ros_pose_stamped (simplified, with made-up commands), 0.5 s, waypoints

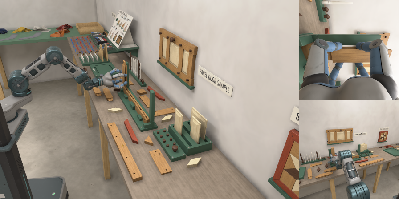R 402 -713 155, 32 -95 0, -67 -22 71, 59, tips 0 -40 156, 40 0 157, 0 39 156, -39 0 156. Base. Camera -1247 -681 888, 87 -12 -49, -13 -99 2
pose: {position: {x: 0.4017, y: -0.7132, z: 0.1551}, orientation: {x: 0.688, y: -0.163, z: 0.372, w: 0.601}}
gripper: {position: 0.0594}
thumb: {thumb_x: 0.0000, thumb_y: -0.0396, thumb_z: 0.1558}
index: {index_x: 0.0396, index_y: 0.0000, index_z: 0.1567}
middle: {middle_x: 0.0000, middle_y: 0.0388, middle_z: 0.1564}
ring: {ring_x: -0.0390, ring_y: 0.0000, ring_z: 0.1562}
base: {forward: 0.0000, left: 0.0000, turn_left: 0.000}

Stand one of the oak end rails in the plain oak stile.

pose: {position: {x: 0.4044, y: -0.7198, z: 0.1511}, orientation: {x: 0.687, y: -0.163, z: 0.373, w: 0.602}}
gripper: {position: 0.0446}
thumb: {thumb_x: 0.0000, thumb_y: -0.0081, thumb_z: 0.1416}
index: {index_x: -0.0093, index_y: -0.0040, index_z: 0.1267}
middle: {middle_x: 0.0040, middle_y: -0.0052, middle_z: 0.1324}
ring: {ring_x: 0.0050, ring_y: -0.0050, ring_z: 0.1322}
